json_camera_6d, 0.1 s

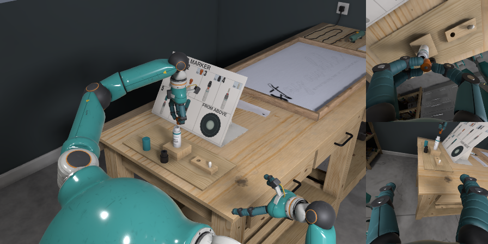R 207 216 1166, -54 -5 84, 72 -54 43, 126, tips 0 -75 146, 12 74 147, -12 74 147. L -16 -5 1491, 0 85 52, 32 50 -81, 13, tips 0 16 129, 12 -15 131, -12 -14 130. Camera 914, 0 -86 -51
{"right": {"position": [0.207, 0.216, 1.166], "rotation": [-0.432, -0.839, -0.331, 0.722, -0.542, 0.430], "gripper": 0.126, "thumb": [0.000, -0.075, 0.146], "index": [0.012, 0.074, 0.147], "middle": [-0.012, 0.074, 0.147]}, "left": {"position": [-0.016, -0.005, 1.491], "rotation": [0.949, -0.164, 0.270, 0.316, 0.497, -0.808], "gripper": 0.013, "thumb": [0.000, 0.016, 0.129], "index": [0.012, -0.015, 0.131], "middle": [-0.012, -0.014, 0.130]}}

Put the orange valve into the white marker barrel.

{"right": {"position": [0.207, 0.216, 1.167], "rotation": [-0.432, -0.839, -0.330, 0.722, -0.541, 0.431], "gripper": 0.126, "thumb": [0.000, -0.075, 0.146], "index": [0.012, 0.074, 0.147], "middle": [-0.012, 0.074, 0.147]}, "left": {"position": [-0.023, -0.007, 1.498], "rotation": [0.949, -0.163, 0.271, 0.316, 0.506, -0.803], "gripper": 0.000, "thumb": [0.000, 0.014, 0.129], "index": [0.012, -0.012, 0.130], "middle": [-0.012, -0.013, 0.130]}}
